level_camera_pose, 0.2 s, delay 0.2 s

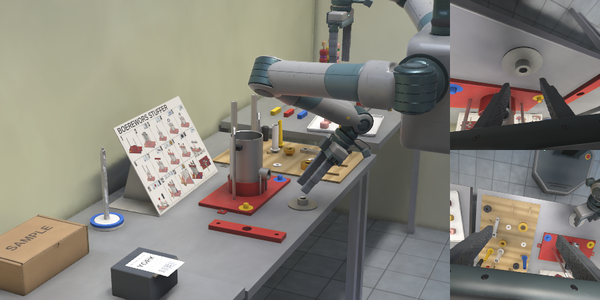R 371 499 2360, 0 100 0, -43 0 -90, 128. L 238 825 2092, -62 79 -5, 8 0 -100, 59. Camera 884, 0 32 95, 100 0 0
R593625840500600500457500410128 L559706773438579495508500400059

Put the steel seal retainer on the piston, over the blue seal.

L559715773
